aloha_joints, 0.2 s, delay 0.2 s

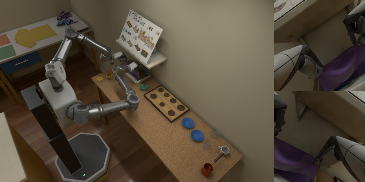R joints 71 25 -71 92 7 -77 89, 776 56 138, 51 7 -86, 86 0 51, 0, tips 17 40 135, 18 54 135, 7 48 68, -12 47 61. L joints 106 63 -115 104 -160 41 -67, 759 228 138, 51 -10 -86, -86 3 -51, 0, tips 17 -41 133, 19 -57 134, 7 -49 68, -11 -47 60. Torso joints 651. Base. Camera -72 -1060 1360, 40 54 -74, 79 -61 -1
[1.857, 1.095, -2.001, 1.823, -2.788, 0.719, -1.165, 0.00, 0.017, -0.041, 0.133, 0.019, -0.057, 0.134, 0.007, -0.049, 0.068, -0.011, -0.047, 0.060, 1.240, 0.434, -1.234, 1.608, 0.118, -1.335, 1.552, 0.00, 0.017, 0.040, 0.135, 0.018, 0.054, 0.135, 0.007, 0.048, 0.068, -0.012, 0.047, 0.061, 0.651, 0.000, 0.000, 0.000]

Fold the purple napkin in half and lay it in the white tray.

[1.838, 1.066, -1.998, 1.756, -2.789, 0.683, -1.168, 0.00, 0.018, -0.052, 0.129, 0.020, -0.047, 0.130, 0.007, -0.049, 0.068, -0.011, -0.046, 0.061, 1.231, 0.420, -1.245, 1.553, 0.103, -1.288, 1.558, 0.00, 0.019, 0.059, 0.129, 0.021, 0.038, 0.129, 0.007, 0.048, 0.068, -0.011, 0.046, 0.061, 0.652, 0.000, 0.000, 0.000]
